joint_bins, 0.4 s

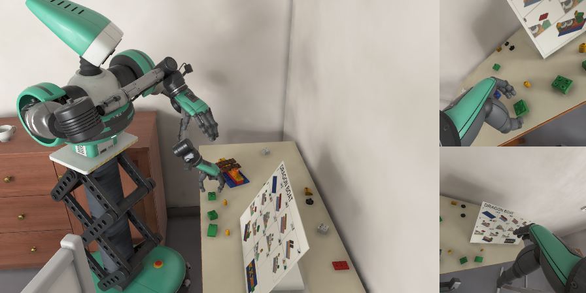R joints 112 21 -85 111 -108 94 -92, 428 40 1136, 0 -1 -100, 100 0 0, 96, tips 15 -12 123, 21 106 124, 4 106 125, -13 107 122, -28 104 102. L joints 17 53 -57 124 1 -87 97, 359 212 769, 0 0 -100, -84 -55 0, 50, tips 15 -14 124, 23 -79 125, 6 -80 125, -10 -40 66, -22 -39 60. Torso joints 290. Base. Camera 1018 -863 1700, -43 75 -50, 87 49 -2

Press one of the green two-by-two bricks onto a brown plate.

128 128 128 128 128 128 128 255 128 128 128 128 128 128 128 128 128 128 128 128 128 128 128 125 124 126 116 123 138 130 90 129 116 127 128 133 128 128 133 127 128 128 126 128 128 127 128 128 128 128
